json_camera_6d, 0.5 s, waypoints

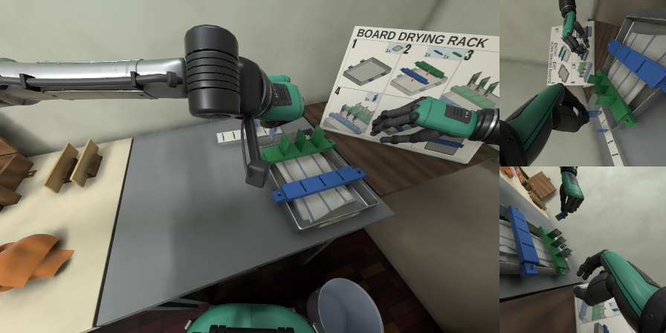R 328 -80 413, -37 15 92, -78 -59 -22, 20, tips 15 29 124, 23 64 125, 6 64 125, -10 40 66, -21 39 59. L 51 -94 365, -9 3 100, -95 29 -10, 0, tips 14 -41 124, 16 -53 126, 6 -45 63, -10 -43 56, -22 -42 51. Base. Head 1 32. Camera 370, -1 -65 -76
{"right": {"position": [0.328, -0.080, 0.413], "rotation": [-0.509, 0.793, -0.333, -0.777, -0.590, -0.218], "gripper": 0.020, "thumb": [0.015, 0.029, 0.124], "index": [0.023, 0.064, 0.125], "middle": [0.006, 0.064, 0.125], "ring": [-0.010, 0.040, 0.066], "little": [-0.021, 0.039, 0.059]}, "left": {"position": [0.051, -0.094, 0.365], "rotation": [0.287, 0.958, -0.002, -0.953, 0.285, -0.098], "gripper": 0.000, "thumb": [0.014, -0.041, 0.124], "index": [0.016, -0.053, 0.126], "middle": [0.006, -0.045, 0.063], "ring": [-0.010, -0.043, 0.056], "little": [-0.022, -0.042, 0.051]}, "base": [0.000, 0.000, 0.000], "head": [0.025, 0.565]}

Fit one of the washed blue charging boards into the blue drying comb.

{"right": {"position": [0.328, -0.079, 0.413], "rotation": [-0.510, 0.793, -0.333, -0.777, -0.591, -0.218], "gripper": 0.020, "thumb": [0.015, 0.029, 0.125], "index": [0.023, 0.064, 0.125], "middle": [0.006, 0.065, 0.125], "ring": [-0.010, 0.040, 0.065], "little": [-0.021, 0.039, 0.059]}, "left": {"position": [0.114, -0.021, 0.322], "rotation": [0.352, 0.933, -0.079, -0.934, 0.343, -0.100], "gripper": 0.000, "thumb": [0.019, -0.069, 0.111], "index": [0.022, -0.024, 0.111], "middle": [0.006, -0.045, 0.062], "ring": [-0.010, -0.043, 0.056], "little": [-0.021, -0.042, 0.051]}, "base": [0.000, 0.000, 0.000], "head": [0.025, 0.565]}
